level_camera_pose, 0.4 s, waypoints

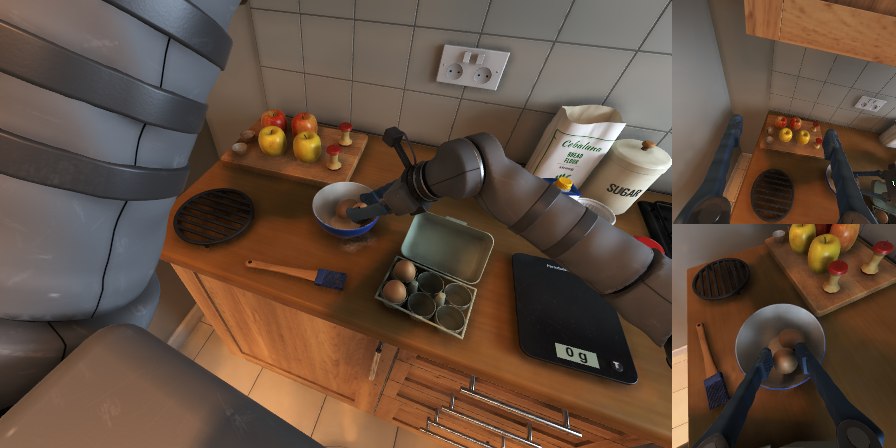R 53 451 464, -54 73 42, 59 -3 81, 35. L -303 83 500, 27 43 86, 96 -1 -29, 124. Camera 1426, 0 73 68, 100 0 0
R513613366446573542559497581035 L424521375527543586596499471124

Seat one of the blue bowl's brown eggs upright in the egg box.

R524580347448576539559498581032
